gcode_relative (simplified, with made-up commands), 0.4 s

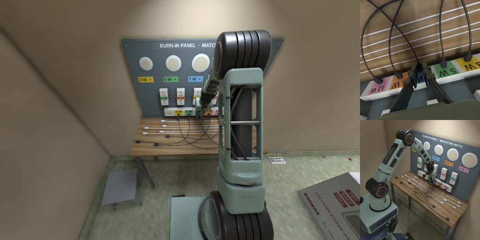R 622 -21 82, 36 0 -93, 0 100 0, 16. Base. Camera -1 133 684, 69 -1 -72, -2 -100 0

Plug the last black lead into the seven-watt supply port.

G91 G1 X4.4 Y0.5 Z-0.3 A0.0 B0.0 C0.0 S8.1
